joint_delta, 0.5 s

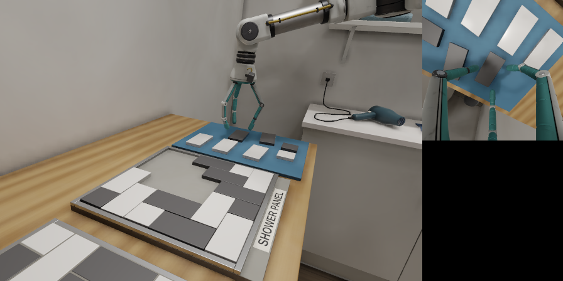R joints 95 65 -114 81 95 -71 15, 562 -561 54, 0 0 -100, 100 -2 0, 76, tips 0 -44 200, 39 22 199, -38 22 199. Torso joints 468. Base. Camera 373 253 303, 30 -88 -36, -93 -35 8

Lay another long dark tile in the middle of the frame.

R488499500495499513499501t500500500i499500501m499501501 B500500500
